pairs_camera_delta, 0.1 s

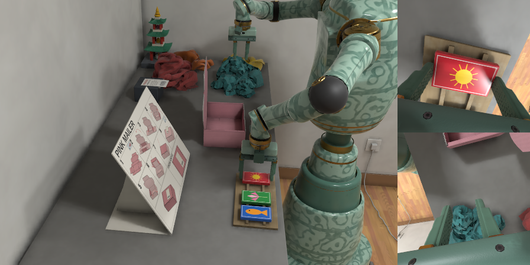R 175 -317 1778, -2 87 49, -100 -4 4, 36. L 190 142 1402, -2 87 50, 99 7 -9, 89. Base. Camera 1659, 2 -86 -50

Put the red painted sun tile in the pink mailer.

R: position x=+0 y=+0 z=+0 | L: position x=+0 y=-19 z=-10 grip=-11 | base forward=+0 left=+0 turn_left=+0.0
